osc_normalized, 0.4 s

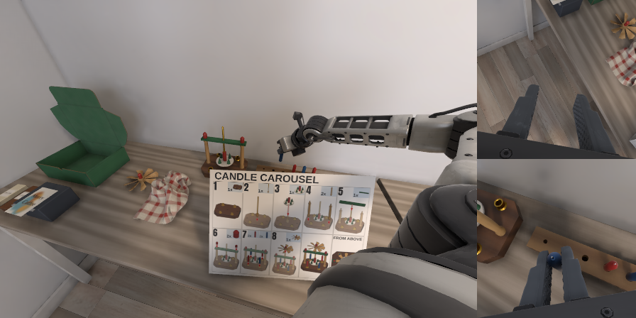R 469 -528 168, 62 -16 -77, -26 -97 0, 13. L 380 279 432, 56 0 -83, 0 -100 0, 40. Base. Head -36 37. Camera 110 -51 560, 64 -47 -61, -59 -81 0

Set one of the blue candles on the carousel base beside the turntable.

[0.342, 0.423, -0.123, 0.000, 0.001, 0.060, 0.99, 0.000, 0.000, 0.000, 0.000, 0.000, 0.000, 0.28, 0.000, 0.000, 0.000, 0.000, 0.000]
